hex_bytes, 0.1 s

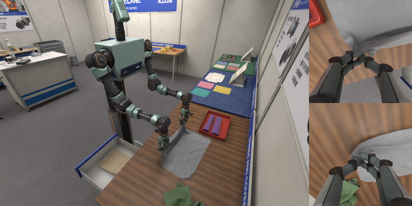R 48 787 629, 1 100 1, 74 -1 67, 0, tips 0 -6 145, 12 7 146, -12 5 147. L 234 787 905, -4 100 -6, -81 -7 -59, 0, tips 0 6 144, 12 -6 146, -12 -4 145. Base. Camera 1716, -1 55 84, 100 2 0

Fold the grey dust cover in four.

7F8802805803807800FFF8008008008008008008008008008087FD8057FD7F97FFFFF8008008008008008008008008007457F3800
